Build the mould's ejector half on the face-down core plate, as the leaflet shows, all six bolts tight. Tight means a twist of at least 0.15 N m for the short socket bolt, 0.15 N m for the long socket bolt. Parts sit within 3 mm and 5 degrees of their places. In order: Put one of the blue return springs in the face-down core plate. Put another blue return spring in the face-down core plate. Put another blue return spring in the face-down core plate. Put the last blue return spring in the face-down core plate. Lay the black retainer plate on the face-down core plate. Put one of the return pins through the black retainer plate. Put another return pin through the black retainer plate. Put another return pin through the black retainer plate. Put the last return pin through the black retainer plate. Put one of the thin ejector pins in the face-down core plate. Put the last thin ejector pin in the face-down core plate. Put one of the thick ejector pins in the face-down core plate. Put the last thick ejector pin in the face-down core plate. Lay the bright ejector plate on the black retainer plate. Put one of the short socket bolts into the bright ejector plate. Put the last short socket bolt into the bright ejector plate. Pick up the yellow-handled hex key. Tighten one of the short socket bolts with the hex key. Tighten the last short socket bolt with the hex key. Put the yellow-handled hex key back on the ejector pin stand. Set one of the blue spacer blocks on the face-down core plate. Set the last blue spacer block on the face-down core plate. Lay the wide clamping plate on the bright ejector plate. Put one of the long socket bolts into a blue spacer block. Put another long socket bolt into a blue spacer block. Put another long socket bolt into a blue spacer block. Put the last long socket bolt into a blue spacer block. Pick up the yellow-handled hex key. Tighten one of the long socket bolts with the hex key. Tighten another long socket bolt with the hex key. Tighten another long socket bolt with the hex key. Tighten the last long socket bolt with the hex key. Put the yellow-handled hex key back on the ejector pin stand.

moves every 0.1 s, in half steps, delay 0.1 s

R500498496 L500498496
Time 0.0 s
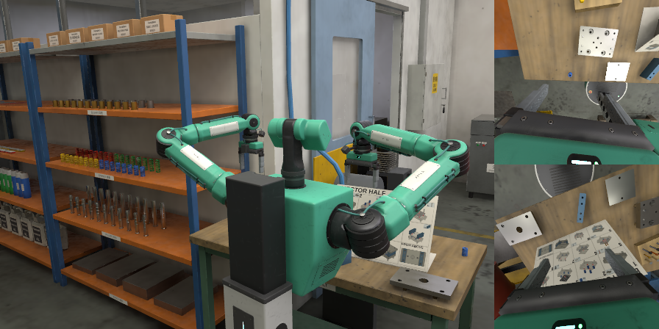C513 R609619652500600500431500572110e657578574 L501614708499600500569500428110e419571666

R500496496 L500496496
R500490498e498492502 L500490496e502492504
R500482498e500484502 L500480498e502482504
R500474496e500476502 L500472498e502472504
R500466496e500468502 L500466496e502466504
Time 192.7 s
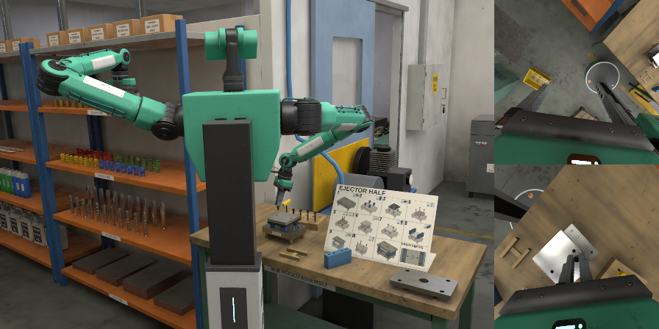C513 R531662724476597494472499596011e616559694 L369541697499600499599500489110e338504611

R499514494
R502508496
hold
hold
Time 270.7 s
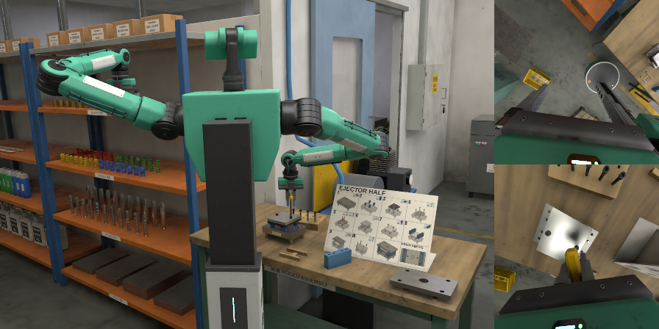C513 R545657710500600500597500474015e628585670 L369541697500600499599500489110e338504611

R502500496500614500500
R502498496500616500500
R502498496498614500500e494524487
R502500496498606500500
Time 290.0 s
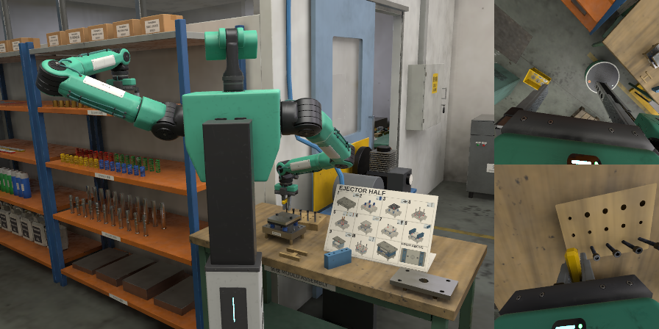C513 R546680762502600500587498451015e599596691 L369541697499600499599500489110e338504611

R502510498
R502508498
R502508496
R502506498
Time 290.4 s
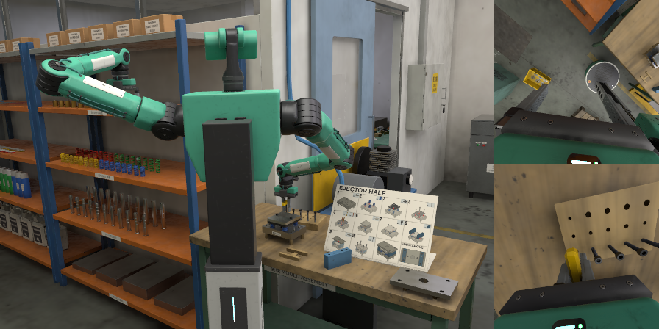C513 R546682762502600500587498451015e598597691 L369541697499600499599500489110e338504611

R502502498
hold
hold
R502502498500500500510
hold
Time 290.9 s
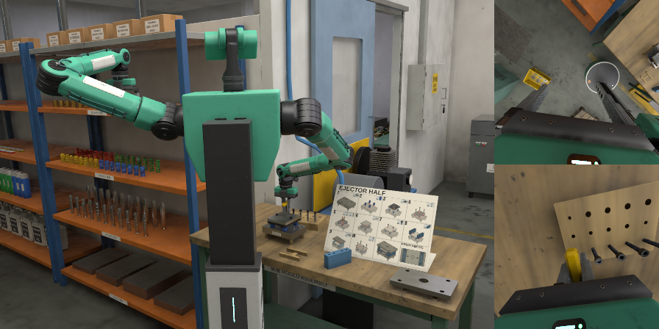C513 R545683761502600500587498451015e598598691 L369541697499600499599500489110e338504611

hold
hold
hold
hold
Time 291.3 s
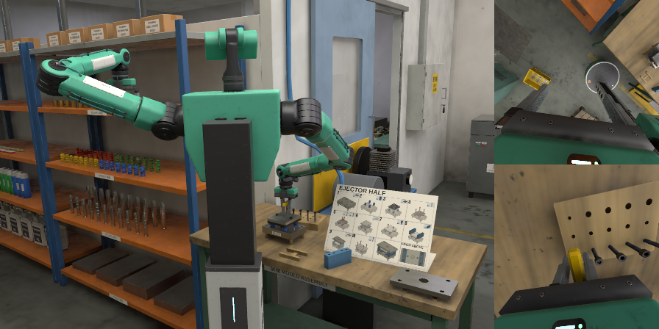C513 R545684761502600499587498451025e598598691 L369541697500600499599500489110e338504611

hold
R502478498
R502458498
R504448498
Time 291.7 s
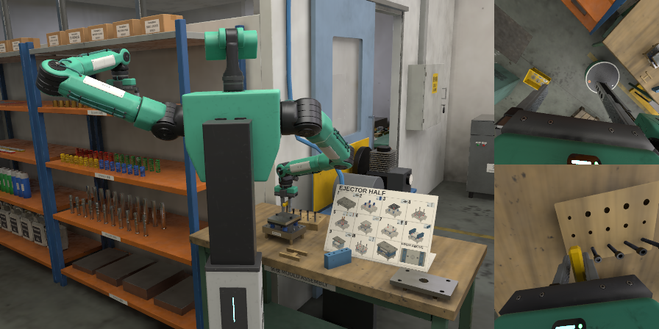C513 R545680762502600500587498451025e598597691 L369541697499600499599500489110e338504611

R502448498
R502444498
R506446495500498500500
R519450490500494502500
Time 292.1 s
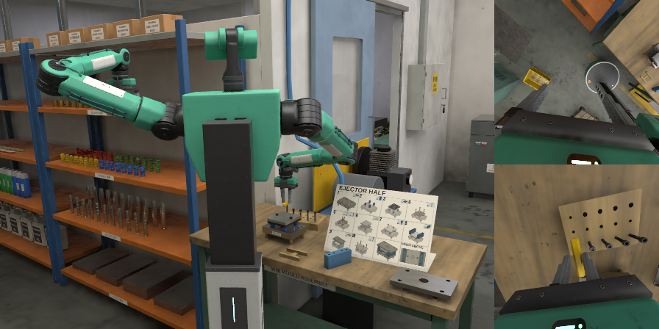C513 R546669761502600500587498451025e602593692 L369541697499600499599500489110e338504611

R538456481500490502517
R565478468500484500500
R588500458500478500500
R599512452498476500500
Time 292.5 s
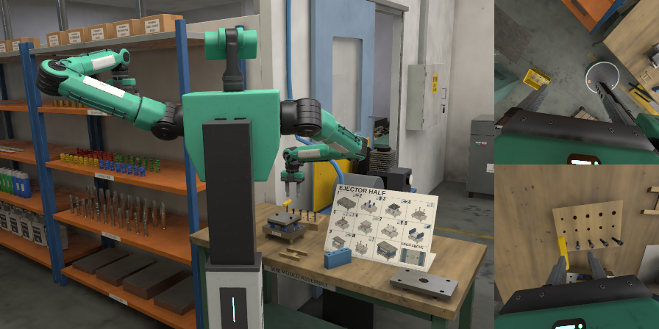C513 R556662757502600500592499460042e611588687 L369541697500600499599500489110e338504611

R597512454498474500500
R595510455500474500500
R597510454500476500500e556474441
R597510454500476502500e552472442
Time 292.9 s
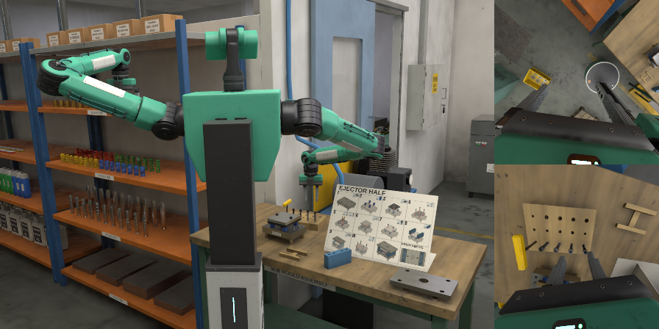C513 R577665747501600500598499478042e625585674 L369541697499600499599500489110e338504611

R597510454500474502500
R597512453500474500500
R595510455500476500500
R595510455500476500500
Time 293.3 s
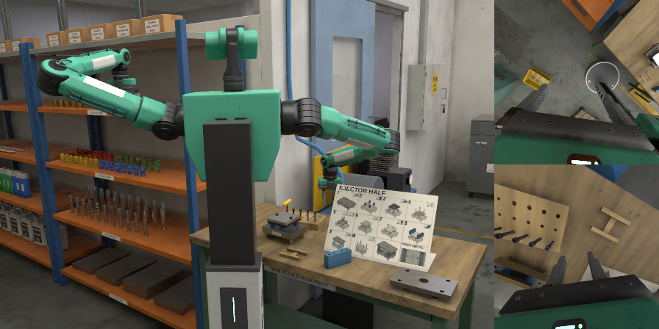C513 R601668736500600500600500500042e637578658 L369541697499600499599500489110e338504611

R597510454500474500500
R595510455500474500500
R595510455500476500500
R595510455500476500500
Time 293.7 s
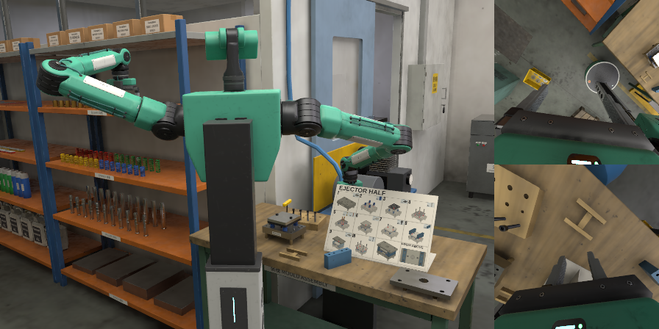C513 R620670727500600500599500517042e642574648 L369541697499600499599500489110e338504611

R595508455500474500500
R595510455500474500500
R597510454502474500500
R595510453502476500500
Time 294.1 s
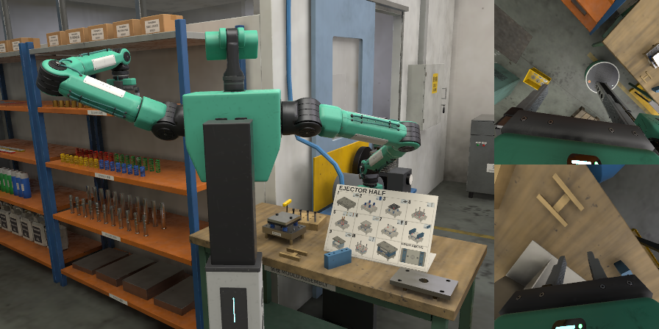C513 R641672718500600500593500536042e646570639 L369541697499600499599500489110e338504611

R595510455500476500500
R597510454500474500500
R593510455500474500500
R595510455500474498500e501494490
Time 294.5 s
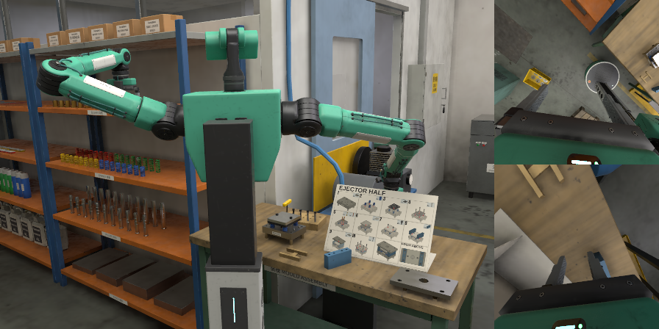C513 R662675708499600500585501553042e647567633 L369541697499600499599501489110e338504611

R594510457502476498500e502500500
R584510460502478500500
R569514466500480500500
R540520479
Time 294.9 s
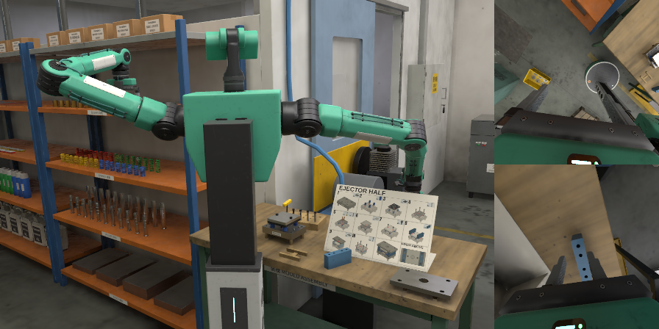C513 R681678698499600500574500567042e648567631 L369541697499600499599501489110e338504611

R517524490500496498500
R506516497
R502506498
R500500496500498500500
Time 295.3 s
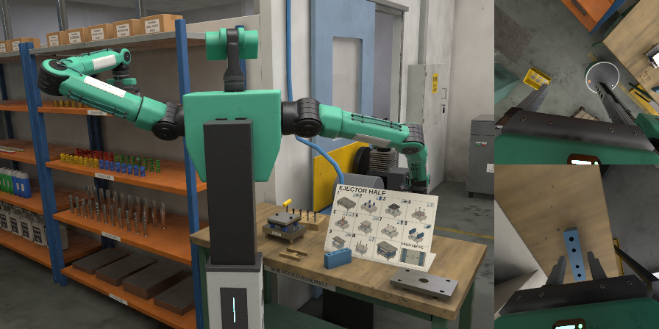C513 R686682697500600500572500569042e646571633 L369541697499600499599501489110e338504611

hold
hold
hold
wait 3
R496496498
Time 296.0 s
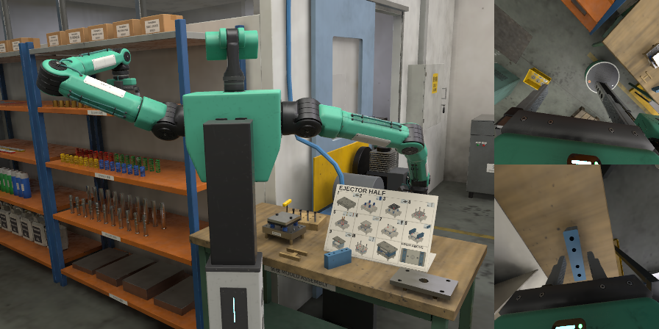C513 R685682697500600500571500570042e646571634 L369541697499600499599501489110e338504611

hold
hold
hold
R501506492
R503514488
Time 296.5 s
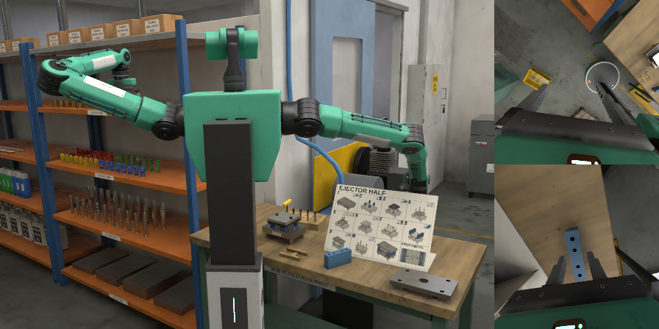C513 R685682697500600500571500570042e646571633 L369541697499600499599501489110e338504611

R501516490
R500514496
hold
hold
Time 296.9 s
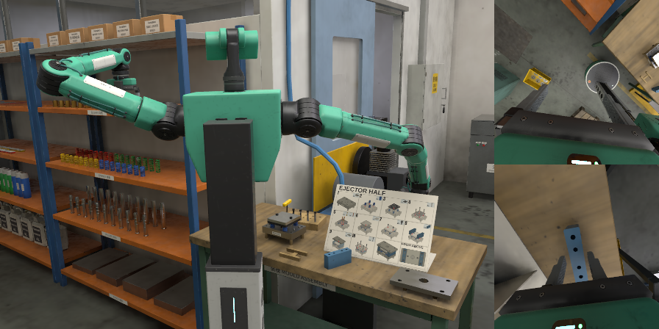C513 R686686695500600500571500570042e646573634 L369541697499600499599501489110e338504611

hold
R498498498502502500460
R498498498502502500460
R500498498500500500471
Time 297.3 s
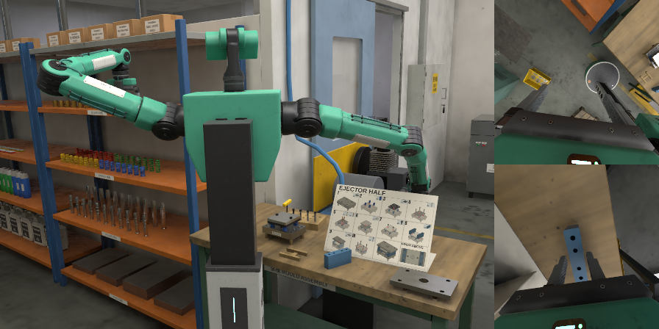C513 R686686695500600501572500570029e646573634 L369541697499600499599501489110e338504611

hold
hold
hold
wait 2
R498484496
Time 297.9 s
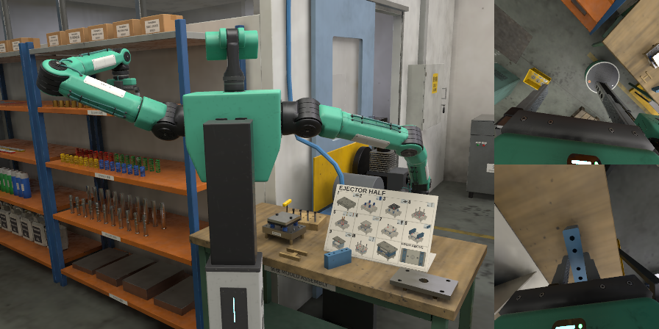C513 R686686695499600500572500570028e646573634 L369541697499600499599501489110e338504611

R500468496
R507446493
R514430484
R526424467
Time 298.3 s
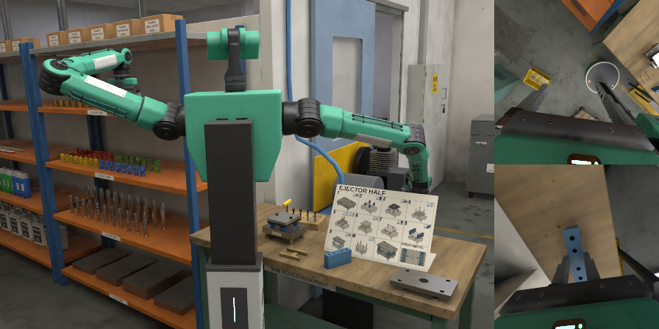C513 R686682695499600500572500570028e647570631 L370541697499600499599501489110e338504611

R539430455
R552438446
R559442439
R561440435500500498500
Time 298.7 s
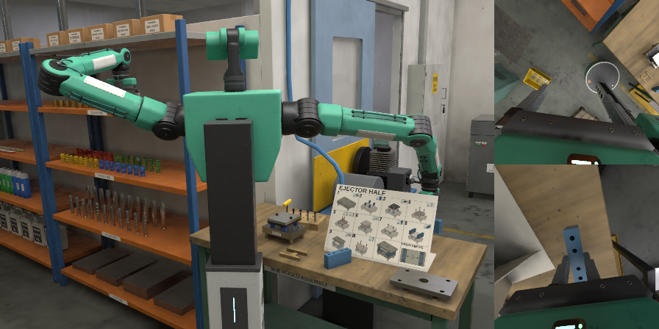C513 R694670686499600500572500570028e649561624 L370541697499600499599501489110e338504611

R559438435
R553440439
R544446449
R534458460
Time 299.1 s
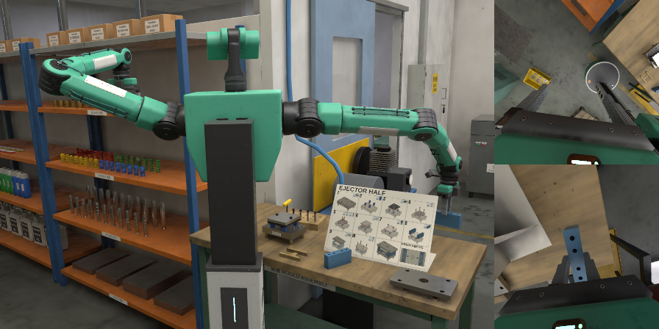C513 R708659672499600500572500570028e650555617 L370541697499600499599501489110e338504611

R525466471
R510478485
R501484494
hold
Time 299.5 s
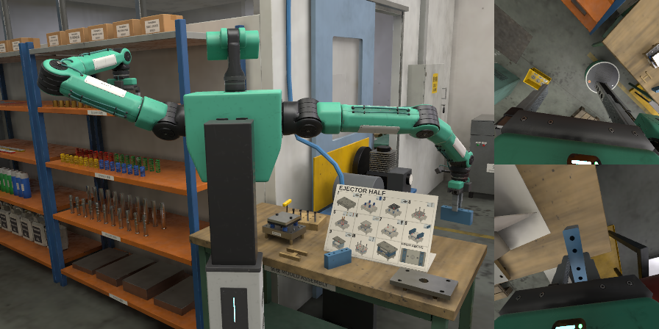C513 R714654666500600500572500570028e650553615 L370541697499600499599501489110e338504611

hold
hold
hold
R495486494
hold
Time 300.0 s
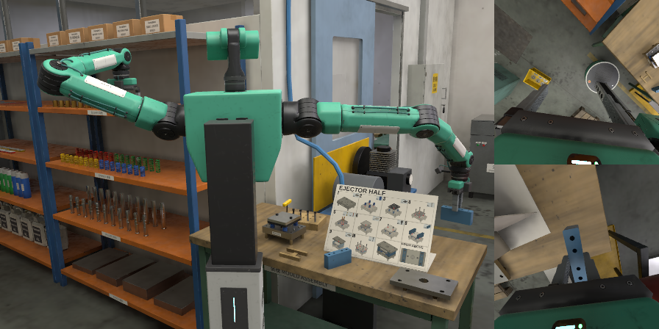C513 R714654666500600500572500570028e650553615 L370541697499600499599501489110e338504611

hold
hold
B500501499
B500507492
B500518480
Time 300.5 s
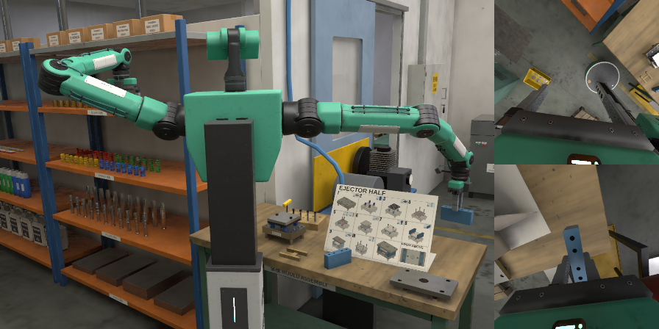C513 R713654666500600500572500570028e650552615 L370541697499600499599501489110e338504611

B500530466
B500542453
B501551443
B502558435
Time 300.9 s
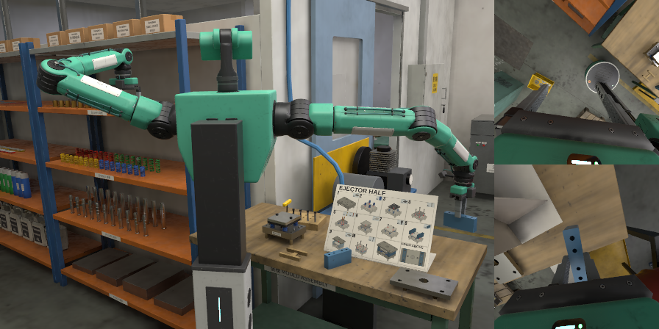C513 R706655645499600500578500562028e638552600 L368540709499600499598501479110e326505627

B502562431
B502563429
B503562429
B502557435
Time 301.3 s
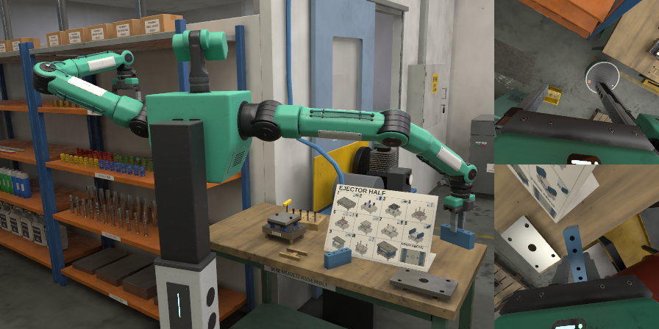C513 R682654604500600500589500545028e607552574 L364541737499600499592501460110e308504665

B501551443
B501541454
B501530465
B500518479
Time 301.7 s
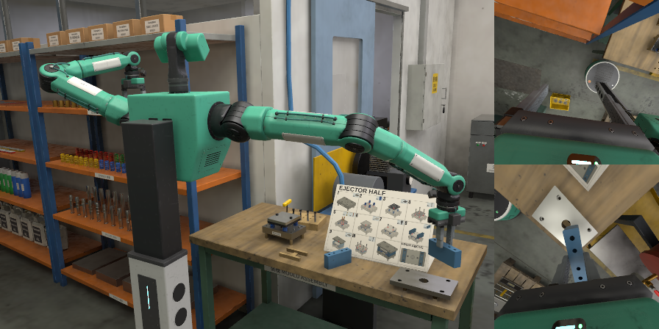C513 R654653572500600500596500528028e573553556 L366541762499600499582500443110e298504704

hold
hold
hold
hold
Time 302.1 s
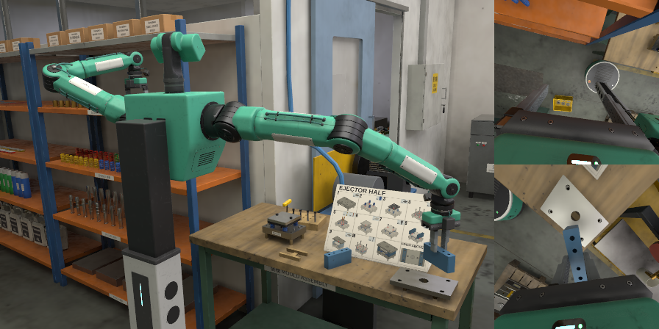C513 R651654568500600500597500525028e571553555 L367541765499600499581501442110e297504706

hold
hold
hold
hold
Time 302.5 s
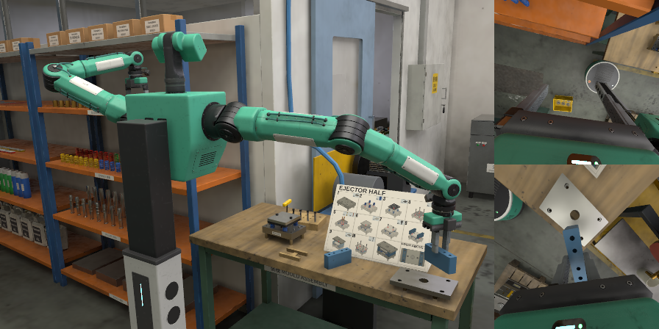C513 R651654568500600500597500525028e571552555 L367541765499600500581501442110e297504706

hold
hold
R482486516500502500500
R464486536500504500500
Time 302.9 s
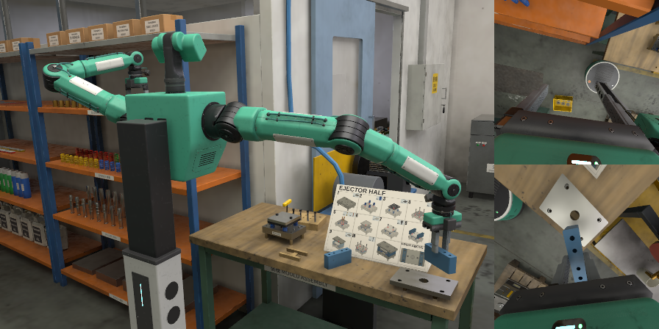C513 R651654568500600500597500525028e571552555 L368541764499600500581501442110e297504706

R446488557500508500500
R436488570500510500500
R431490579502510500500
R429490581502510500500
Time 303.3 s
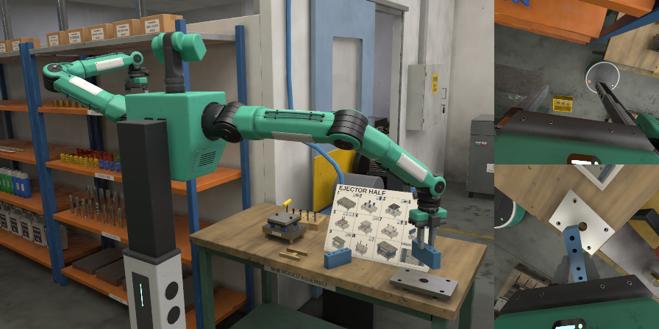C513 R640654581500600500598500519028e568546551 L367541764499600500581501442110e297504706

R427492583500512500500
R427490583500512502500
R427490583502512502500
R429490581500512500500
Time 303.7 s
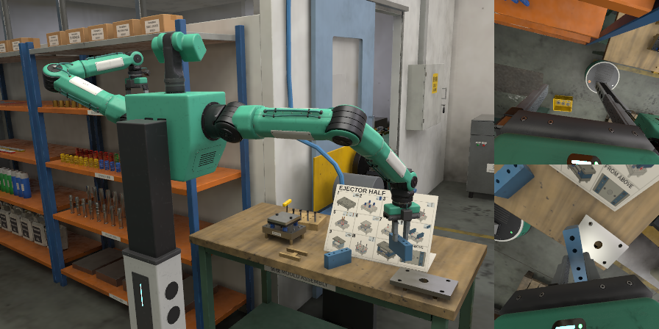C513 R625655599500600500599500510028e568545550 L367541764499600500581501442110e297504706

R427492583500512500500
R427494583500512500500
R431492580502512500500
R429492585502514502500
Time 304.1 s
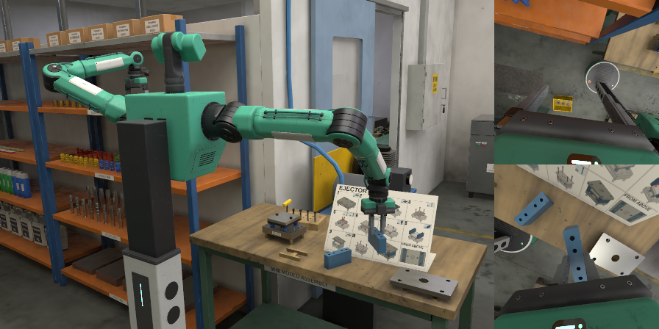C513 R612656615500600500600500502028e569547552 L367541764499600500581501442110e297504706

R431492582500514502500
R431492582500514500500
R431492582500514500500
R429492585502514500500e519540546
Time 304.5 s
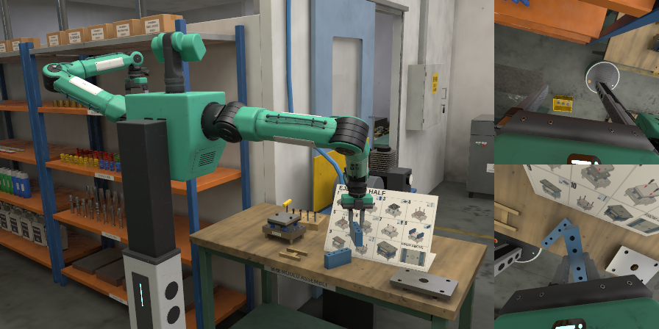C513 R596657636500600500599500490028e573557559 L367541765499600500581501442110e297504706

R433494584502516500500
R433494584500516500500
R431494584500516502500
R433494586502518500500
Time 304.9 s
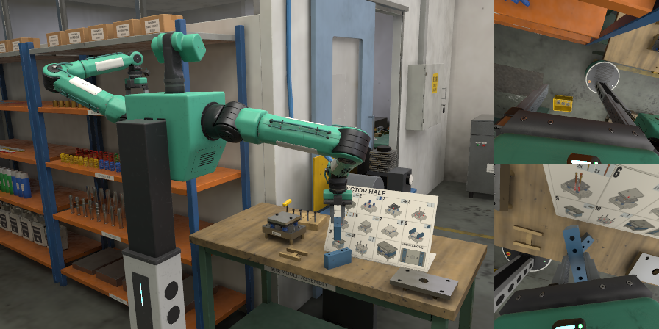C513 R584658652500600500598500479028e576565568 L367541765499600500581501442110e297504706

R435494584502520500500
R433494586500520500500
R437494586500520500500
R441496585500522500500e502546584
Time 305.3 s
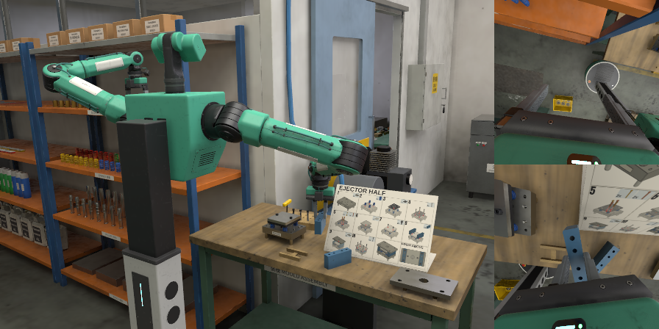C513 R570659671500600500594500465028e578577583 L367541765499600500581501442110e297504705

R445496583500524502500e498542587
R451496578502524502500e493538581
R458496569502524500500
R465496564500524500500
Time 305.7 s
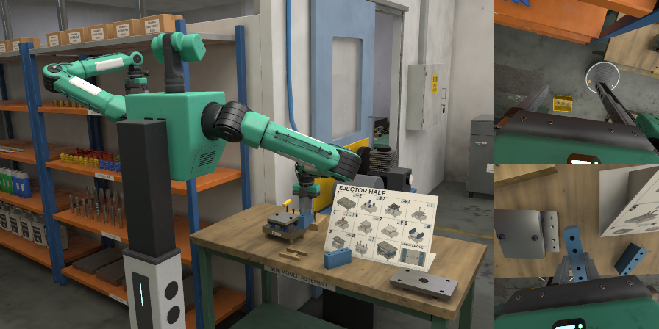C513 R558660690500600500586500449028e578587600 L367541765499600499581501442110e297504705

R474502551500520500500
R480508539500516500500
R488510519500510500500
R495508507
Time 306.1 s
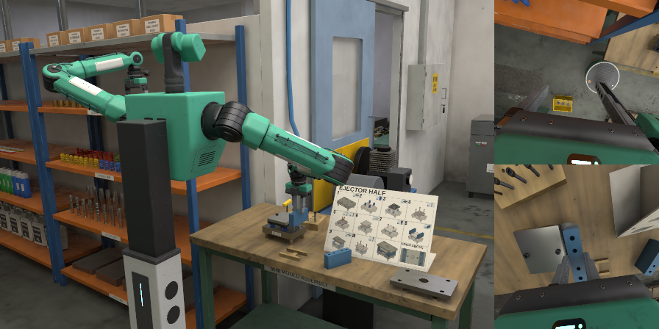C513 R552664703500600500576500435028e574594614 L367541765499600499581500442110e297504705

R498504498
R498498496
hold
R500490498500502500500
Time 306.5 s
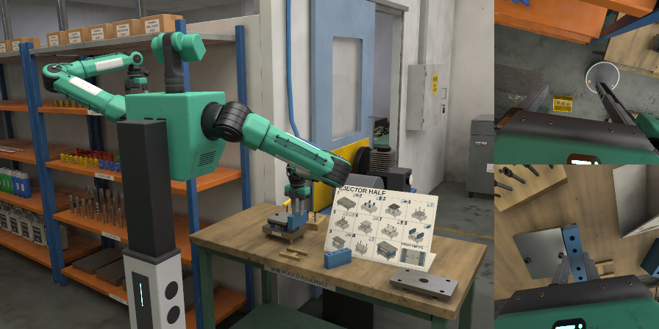C513 R552666703500600500576500435028e574595614 L367541765499600499581501442110e297504705

hold
hold
hold
hold
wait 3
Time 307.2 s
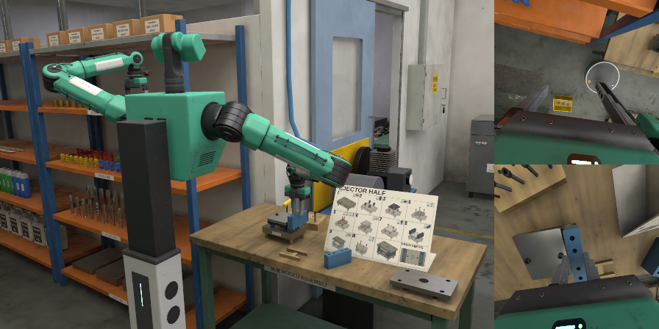C513 R552666703500600500575500434028e574595614 L367541765499600499581500442110e297504705

R502490498
R502492498
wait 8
R498490498
R494490501502500498500
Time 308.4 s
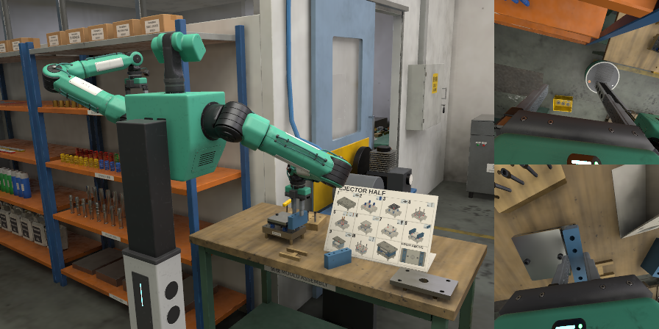C513 R552667703500600500575500434028e574595614 L367541765499600499581500442110e297504705

R492492503502498498500
R490494503
R494496503502500500500
R498498500
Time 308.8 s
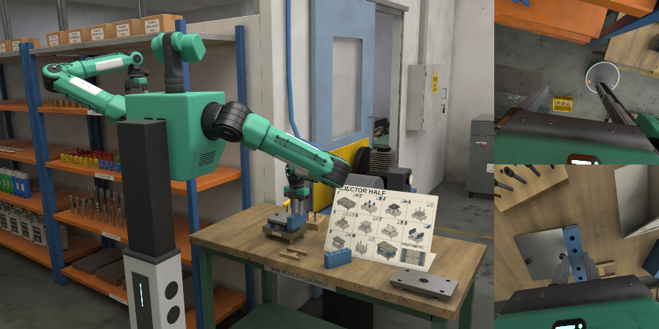C513 R551667704501600500576499435028e573595615 L367541765499600499581500442110e297504705

R500498496
R498500496
R498500496
R500500496
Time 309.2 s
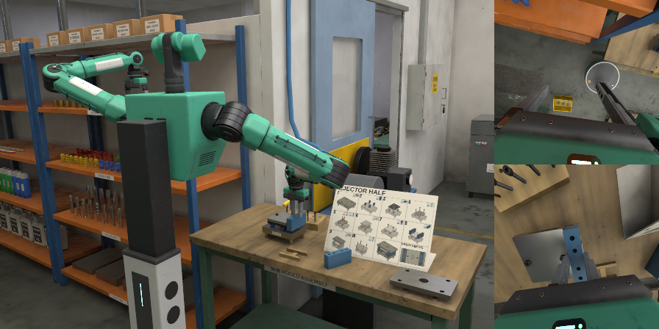C513 R551669704501600501576500435028e573596615 L367541765499600499581500442110e297504705

R500496498
R498494498
hold
hold
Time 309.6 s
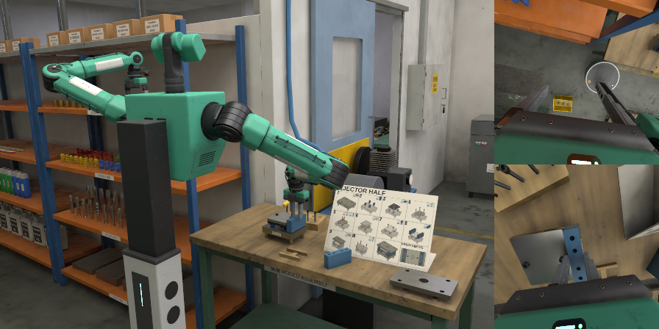C513 R551671704501600501576500435028e572597615 L367541765499600499581500442110e297504705

hold
R500496498500500500510
R500496498500500500508
hold
hold
